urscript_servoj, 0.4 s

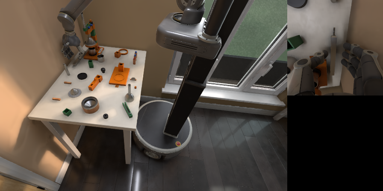R joints 6 81 25 56 -51 48 -3, 792 72 825, 14 1 -99, 95 26 14, 44, tips 0 -34 176, 30 32 178, 0 33 178, -30 32 178. Torso joints 916. Base. Camera 14 766 1426, 18 -65 -74, -93 -35 8
servoj([0.1123, 1.4050, 0.4410, 0.9853, -0.8825, 0.8432, -0.0599])
rq_move(181)
set_thumb([0.000, -0.034, 0.176])
set_index([0.030, 0.032, 0.178])
set_middle([0.000, 0.033, 0.178])
set_ring([-0.030, 0.032, 0.178])
set_torso([0.916])
set_base([0.000, 0.000, 0.0000])

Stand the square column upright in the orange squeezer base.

servoj([0.1070, 1.4279, 0.4388, 0.9625, -0.8814, 0.8413, -0.0647])
rq_move(184)
set_index([0.030, 0.031, 0.178])
set_middle([0.000, 0.032, 0.178])
set_ring([-0.030, 0.031, 0.178])
set_base([0.000, 0.000, 0.0001])
